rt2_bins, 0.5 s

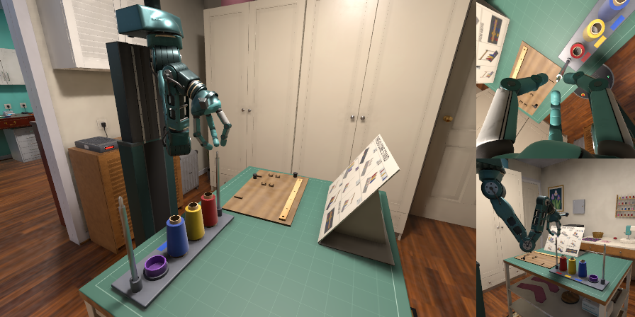R 421 -133 273, 27 4 -96, -95 -15 -28, 30, tips 0 -23 152, 21 12 153, -20 12 153. Base. Camera 838 -670 452, -50 80 -32, 85 53 0

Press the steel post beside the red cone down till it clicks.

0 128 131 101 128 128 128 203 128 128 128 128 128 128 128 128 128 128 128 128
